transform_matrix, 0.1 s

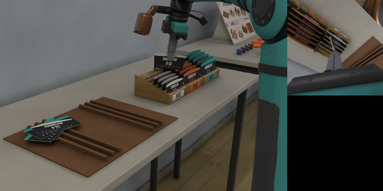R 532 -449 152, 17 -1 -99, -68 72 -13, 0. Camera 16 602 430, 48 -81 -34, -86 -51 2
matrix: -0.711 -0.682 0.171 0.532 -0.694 0.720 -0.014 -0.449 -0.113 -0.128 -0.985 0.152; gripper: 0.000

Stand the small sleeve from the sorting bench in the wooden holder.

matrix: -0.375 -0.926 0.034 0.561 -0.927 0.375 -0.001 -0.453 -0.012 -0.032 -0.999 0.155
